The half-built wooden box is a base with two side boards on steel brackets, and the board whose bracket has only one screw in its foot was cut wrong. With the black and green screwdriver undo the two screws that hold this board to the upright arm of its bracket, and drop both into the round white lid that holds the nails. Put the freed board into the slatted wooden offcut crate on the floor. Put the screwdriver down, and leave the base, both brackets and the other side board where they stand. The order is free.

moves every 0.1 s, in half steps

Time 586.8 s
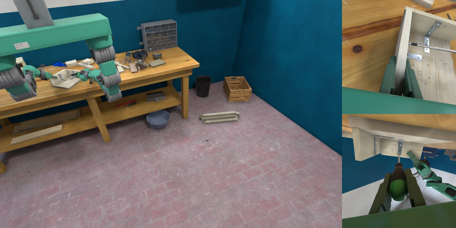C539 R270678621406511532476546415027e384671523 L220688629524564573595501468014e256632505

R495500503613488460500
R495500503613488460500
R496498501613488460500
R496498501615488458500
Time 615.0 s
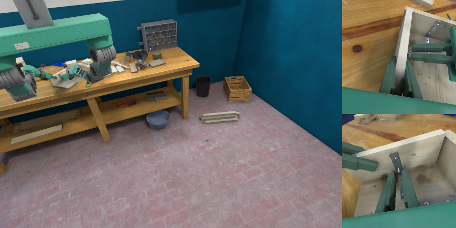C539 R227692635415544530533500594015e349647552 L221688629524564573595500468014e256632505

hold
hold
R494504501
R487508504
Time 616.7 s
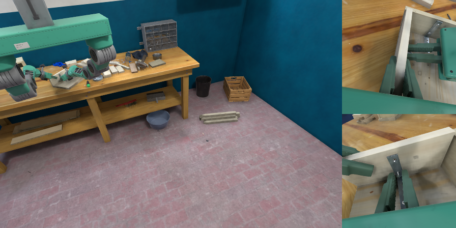C539 R223694636415544530533500594015e344641556 L221688629524564573595500468014e256632505

hold
hold
hold
R502500502500500500497
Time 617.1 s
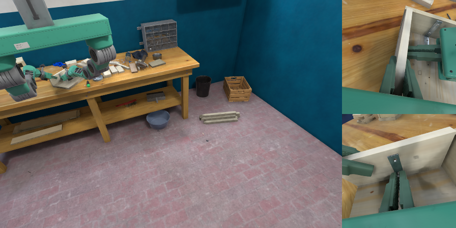C539 R223694636415544530533500595006e344641556 L221688629524564573595500468014e256632505

hold
hold
R502500500
R506500499
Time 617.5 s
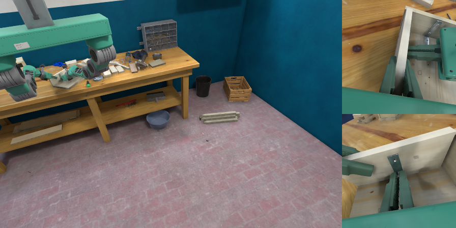C539 R223694636415544529532500595005e344641556 L221688629524564573595500468014e256632505

R508500497
R513500496
R515496494
R521494491
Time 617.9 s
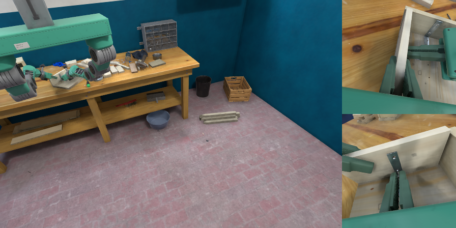C539 R225694636415544530533500594005e347644554 L221688629524564573595500468014e256632505

R524492489
R517494492
hold
hold
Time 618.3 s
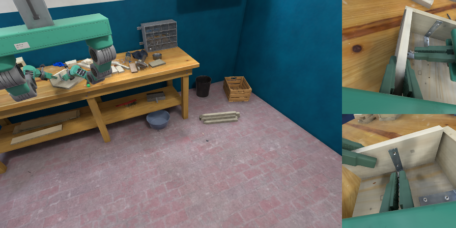C539 R229693634415544530533500595005e350648552 L221688629524564573595500468014e256632505

hold
R523476493
R550454489498500498500
R582458494497500495500
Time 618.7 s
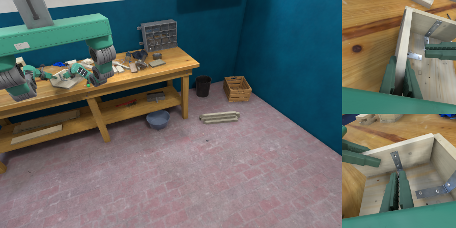C539 R235687633415545529533500594005e355652549 L221688629524564573595500468014e256632505

R603476501497500492500
R614488506497500490500
R616492507495500489500
R616494507495498489500
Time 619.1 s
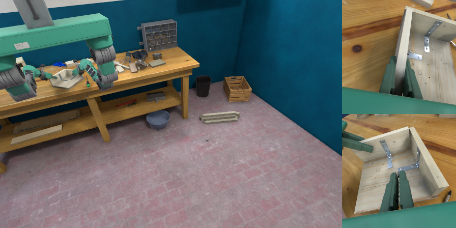C539 R259684635419551529533500594005e367659543 L221688629524564573595500468014e256632505

R616496509495498489500
R618496509495500489500
R616496507495500489500
R618494507495500489500
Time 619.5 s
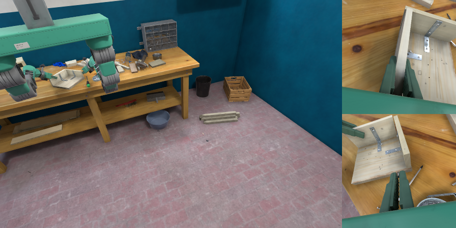C539 R283682637423558527533500594005e376662539 L221688629524564573595500468014e256632505

R618496509495500489500
R616502509495498489500
R604514507495498489500
R566542507
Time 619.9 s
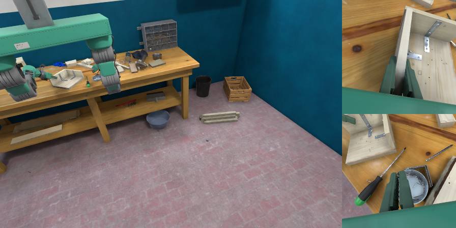C539 R305683639427563526533500594005e383663536 L221688629524564573595500468014e256632505

R521566507
R497552504498500498500
R498518502e498510502 Le500498500
hold
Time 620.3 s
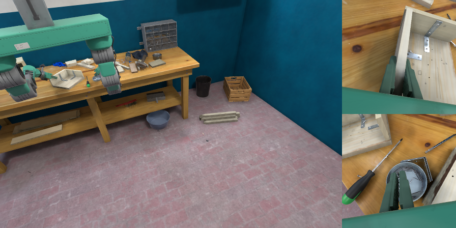C539 R305692640428564525533500595005e384664536 L221688629524564573595500468014e256632505

hold
hold
R500516500
R500530500
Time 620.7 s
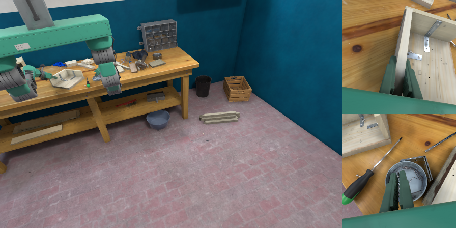C539 R305694640428564525533500595005e384665536 L221688629524564573595500468014e256632505

R500538500
R500534500500500500509
R500520500
R500508500
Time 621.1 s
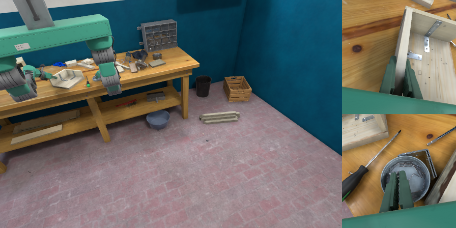C539 R305699640428564525533500595005e384666536 L221688629524564573595500468014e256632505

hold
hold
hold
hold
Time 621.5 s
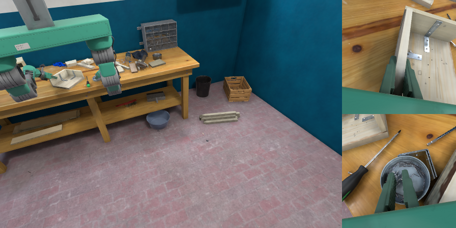C539 R305699640428564525533500595015e384666536 L221688629524564573595500468014e256632505

hold
R507470497 L498484500
R509440495502498500500 L494466501
R504426488506490499497 L488444500
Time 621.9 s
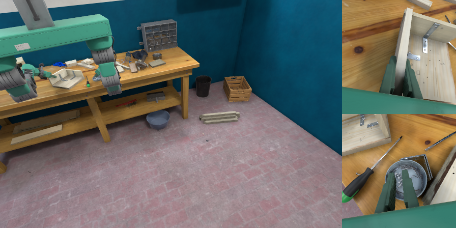C539 R306691639427564525532499595015e384665536 L220684629524564573595500468014e256631505

R489434478509478495497 L483436493
R467448465517458492500 L475424474
R450468452526440490500 L468420453502498498500
R439482445530428488500 L462434428502494498500
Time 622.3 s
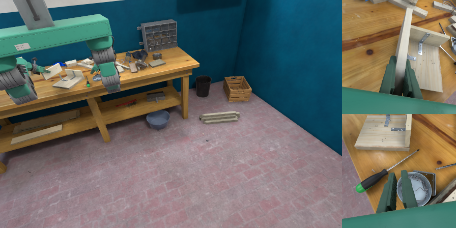C539 R299682631425566510498483599012e382663539 L215668622523563574595500469014e256629501

R436488442532422486500 L463458408504492499500
R436494440535422485500 L464474400504492499500
R438494441534422487500 L462476400504492499500
R438492443532422486500 L460474397504492499500
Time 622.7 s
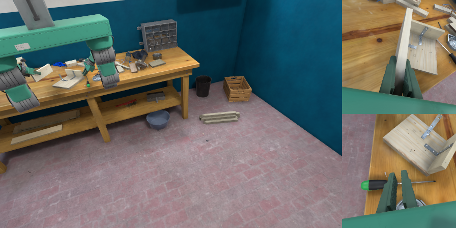C539 R286680619433573486445464575012e374658546 L207662601519561577597501476014e259636486

R439492447532422486500 L460476397505492497500
R441492447534422487500 L462478398505492497500
R443494447534424487500 L462478398504492499500
R445494450535424485500 L462476398504490499500
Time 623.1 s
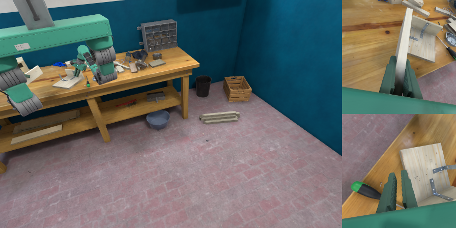C539 R274679607453584473412458523012e362650552 L200657580514559580598501482014e264639474

R444494452535422485500 L463478404504490499500
R442492453535422485500 L477486438
R444492456534424487500
R443492460534424487500 L498498500
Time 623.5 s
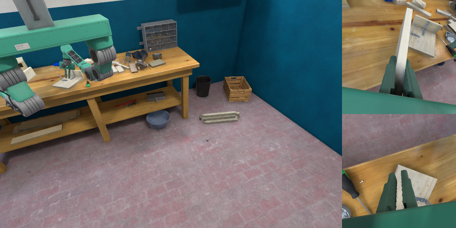C539 R262678597476594476413469463012e348642552 L196655569512558581599500485014e266640467

R443492462534424487500
R441490459535422485500
R445490462532428486500 L498500498502500500500
R463494477521454493500
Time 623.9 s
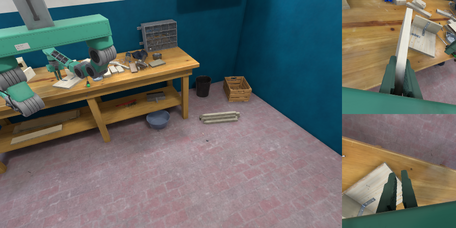C539 R251676589494599491443489419012e335633548 L196655569512557581599501485014e266640468

R487498492508482497500
hold
L502500502
hold
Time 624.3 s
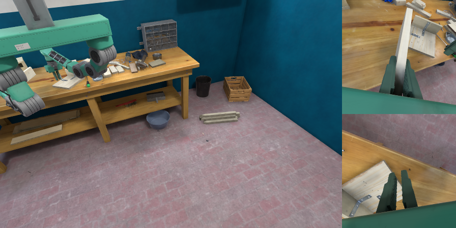C539 R251676589495600493446491416012e333632547 L196655569512557581599501485014e266640468

B503499500
B513498500
B527495500
B541493500
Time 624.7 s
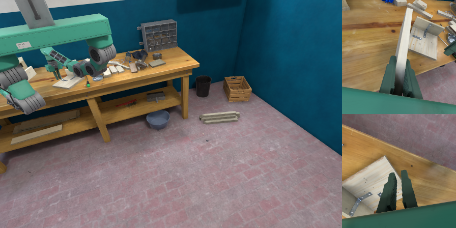C539 R248676596495600493446491417012e331633552 L194655576512557581599500486014e264640473

B550491500
B556490500
B558490501
B556490501
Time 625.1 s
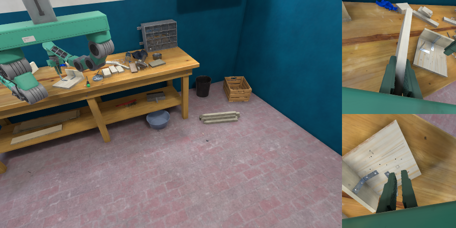C539 R238676620495600493446491416012e323632575 L184655600512557581599500486014e256640495

B550491500
B540493500
B528495500
B514498500
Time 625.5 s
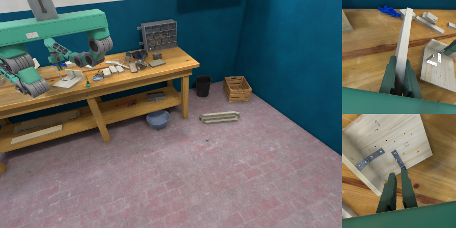C539 R232675636495600493446491416012e316632592 L178655616512557581599501485014e249640513

hold
hold
hold
hold
